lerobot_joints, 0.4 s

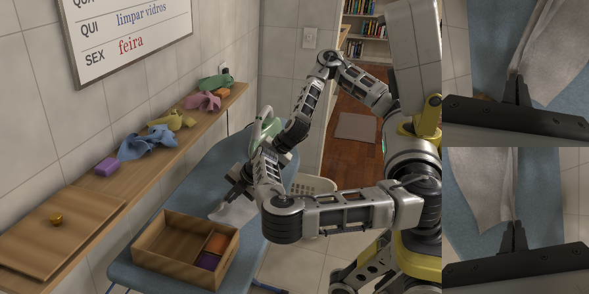R joints 115 28 -126 119 -121 56 16, 476 -91 950, 56 7 -82, 83 -8 56, 2. L joints 88 31 -96 104 -124 70 161, 525 70 937, 53 -9 -84, -83 14 -54, 2. Torso joints 406. Base. Camera 236 941 1653, 30 -81 -50, -94 -33 -2
{"right_j1.pos": 115.3, "right_j2.pos": 28.2, "right_j3.pos": -126.2, "right_j4.pos": 118.8, "right_j5.pos": -120.7, "right_j6.pos": 56.4, "right_j7.pos": 16.1, "right_grip.pos": 2, "left_j1.pos": 87.9, "left_j2.pos": 30.8, "left_j3.pos": -96.3, "left_j4.pos": 104.0, "left_j5.pos": -124.1, "left_j6.pos": 70.5, "left_j7.pos": 161.3, "left_grip.pos": 2, "t1.pos": 406.1, "forward.pos": 0.0, "left.pos": 0.0, "turn_left.pos": 0.0}

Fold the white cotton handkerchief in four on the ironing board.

{"right_j1.pos": 114.2, "right_j2.pos": 30.0, "right_j3.pos": -124.8, "right_j4.pos": 109.4, "right_j5.pos": -109.3, "right_j6.pos": 51.4, "right_j7.pos": -0.6, "right_grip.pos": 3, "left_j1.pos": 88.6, "left_j2.pos": 26.6, "left_j3.pos": -94.4, "left_j4.pos": 93.4, "left_j5.pos": -115.3, "left_j6.pos": 71.3, "left_j7.pos": 154.2, "left_grip.pos": 4, "t1.pos": 406.1, "forward.pos": 0.0, "left.pos": 0.0, "turn_left.pos": 0.0}
